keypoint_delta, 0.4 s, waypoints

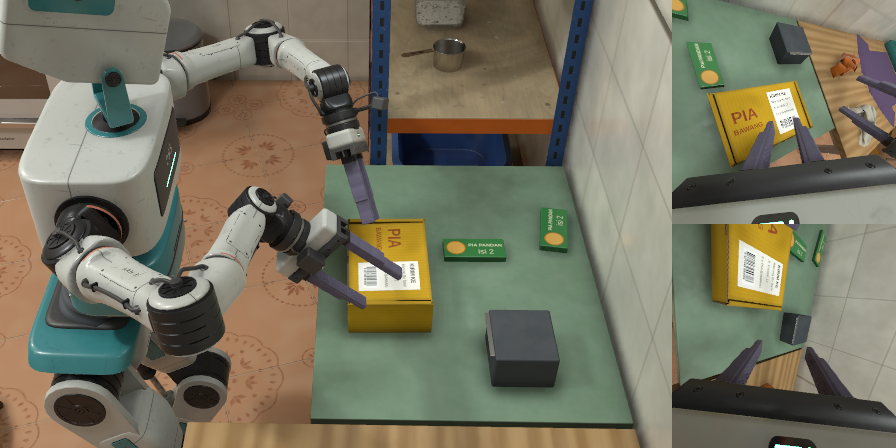R 55 1055 1056, 76 64 -1, 64 -76 0, 80. L 48 1078 1265, 28 77 -58, -21 -54 -82, 35. Base. Camera 2083, -1 66 76, 100 1 0

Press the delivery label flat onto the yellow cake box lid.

R500500500500499501500500501 L502488515487477463507526540 B500500500
